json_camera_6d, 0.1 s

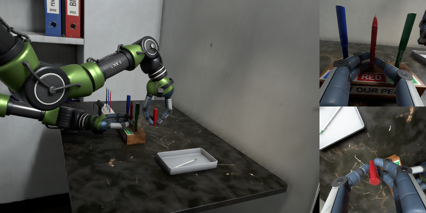R -17 46 876, -16 95 27, -98 -13 -13, 4, tips 0 -13 146, 12 11 147, -12 5 146. L -115 57 985, 92 -3 40, 39 31 -87, 3, tips 0 9 144, 12 -11 146, -12 -11 146. Base. Camera 1161, 9 -95 -29
{"right": {"position": [-0.017, 0.046, 0.876], "rotation": [0.083, 0.288, -0.954, -0.983, -0.132, -0.126], "gripper": 0.004, "thumb": [0.000, -0.013, 0.146], "index": [0.012, 0.011, 0.147], "middle": [-0.012, 0.005, 0.146]}, "left": {"position": [-0.115, 0.057, 0.985], "rotation": [0.096, -0.950, -0.298, 0.392, 0.311, -0.866], "gripper": 0.003, "thumb": [0.000, 0.009, 0.144], "index": [0.012, -0.011, 0.146], "middle": [-0.012, -0.011, 0.146]}, "base": [0.000, 0.000, 0.000]}

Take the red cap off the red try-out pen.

{"right": {"position": [-0.035, 0.105, 0.873], "rotation": [0.112, 0.284, -0.952, -0.977, -0.142, -0.157], "gripper": 0.000, "thumb": [0.000, -0.011, 0.145], "index": [0.012, 0.006, 0.145], "middle": [-0.012, 0.005, 0.146]}, "left": {"position": [-0.116, 0.061, 0.986], "rotation": [0.094, -0.953, -0.288, 0.394, 0.301, -0.869], "gripper": 0.000, "thumb": [0.000, -0.014, 0.131], "index": [0.012, 0.009, 0.137], "middle": [-0.012, 0.010, 0.136]}, "base": [0.000, 0.000, 0.000]}
